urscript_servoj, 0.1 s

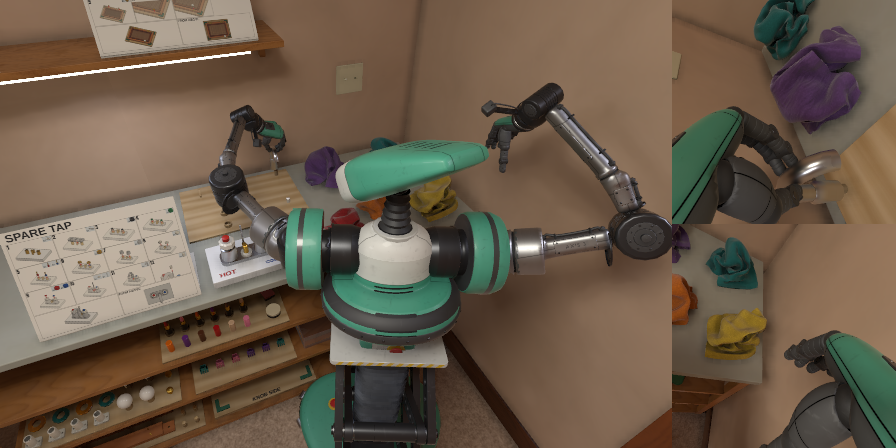R joints 47 116 20 123 123 -92 38, 302 -283 386, 0 0 -100, 100 0 0, 96, tips 15 -12 123, 21 106 124, 4 106 125, -13 107 122, -28 104 102. L joints 107 51 -88 52 115 -64 -76, 689 387 172, 38 17 -91, -43 90 -1, 14, tips 15 -32 124, 23 -61 125, 7 -60 125, -10 -41 56, -22 -42 51. Torso joints 214. Base. Camera -600 114 920, 75 2 -66, 3 -100 0
servoj([0.8156, 2.0284, 0.3551, 2.1427, 2.1461, -1.6025, 0.6610]) # right
rq_move(0) # right
set_thumb([0.015, -0.012, 0.123]) # right
set_index([0.021, 0.106, 0.124]) # right
set_middle([0.004, 0.106, 0.125]) # right
set_ring([-0.013, 0.107, 0.122]) # right
set_little([-0.028, 0.104, 0.102]) # right
servoj([1.8743, 0.8967, -1.5358, 0.9118, 2.0152, -1.1215, -1.3249]) # left
rq_move(218) # left
set_thumb([0.015, -0.032, 0.124]) # left
set_index([0.023, -0.061, 0.125]) # left
set_middle([0.007, -0.060, 0.125]) # left
set_ring([-0.010, -0.041, 0.056]) # left
set_little([-0.022, -0.042, 0.051]) # left
set_torso([0.214])
set_base([0.000, 0.000, 0.0000])

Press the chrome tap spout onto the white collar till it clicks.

servoj([0.8177, 2.0259, 0.3532, 2.1439, 2.1446, -1.6036, 0.6613]) # right
servoj([1.9180, 1.0531, -1.5370, 1.1411, 1.9832, -1.1336, -1.2292]) # left
rq_move(255) # left
set_thumb([0.019, -0.063, 0.109]) # left
set_index([0.021, -0.043, 0.118]) # left
set_middle([0.005, -0.046, 0.117]) # left
set_ring([-0.011, -0.043, 0.056]) # left
set_little([-0.021, -0.042, 0.051]) # left
set_base([0.000, 0.000, -0.0001])
